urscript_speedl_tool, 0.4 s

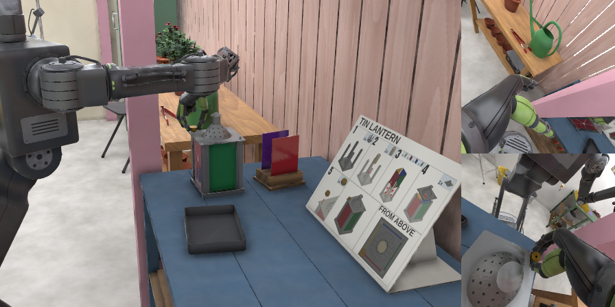R -114 437 1446, 0 100 1, -98 0 -20, 18, tips 15 30 124, 23 63 125, 6 63 125, -10 42 56, -22 42 51. L -514 295 1647, 79 46 -41, -25 -37 -90, 96, tips 15 12 123, 21 -106 124, 4 -106 125, -13 -107 122, -28 -104 102. Base. Camera 1427, 0 34 94, 100 0 0

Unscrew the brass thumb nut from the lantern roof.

speedl(in_tool([-0.002, 0.003, 0.000, 0.00, -0.01, -1.92]), a=5) # right
rq_move(247) # right
set_thumb([0.000, 0.000, 0.000]) # right
set_index([0.000, 0.000, 0.000]) # right
set_middle([0.000, 0.000, 0.000]) # right
set_ring([0.000, 0.000, 0.000]) # right
set_little([0.000, 0.000, 0.000]) # right
speedl(in_tool([0.000, 0.000, 0.000, 0.00, 0.00, 0.00]), a=5) # left
rq_move(0) # left
set_thumb([0.000, 0.000, 0.000]) # left
set_index([0.000, 0.000, 0.000]) # left
set_middle([0.000, 0.000, 0.000]) # left
set_ring([0.000, 0.000, 0.000]) # left
set_little([0.000, 0.000, 0.000]) # left
set_base([0.000, 0.000, 0.000])
